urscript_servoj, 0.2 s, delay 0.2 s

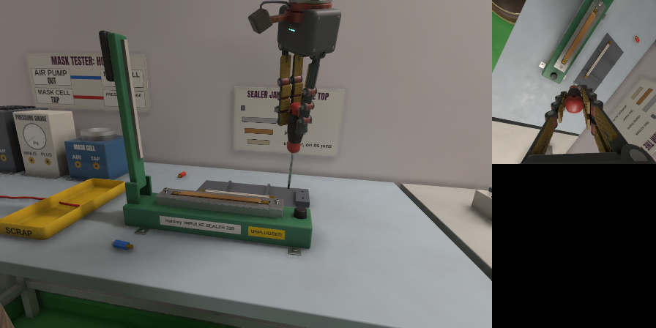R joints 51 6 29 94 22 39 -1, 459 -425 240, 33 -4 -94, 87 41 29, 31. Torso joints 268. Base. Camera -34 -313 296, 96 -4 -29, -4 -100 3
servoj([0.8931, 0.0965, 0.5135, 1.6421, 0.3926, 0.6773, -0.0182])
rq_move(196)
set_torso([0.268])
set_base([0.000, 0.000, 0.0000])

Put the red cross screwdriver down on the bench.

servoj([1.0088, 0.2023, 0.5034, 1.6000, 0.5831, 0.6097, 0.5038])
rq_move(255)
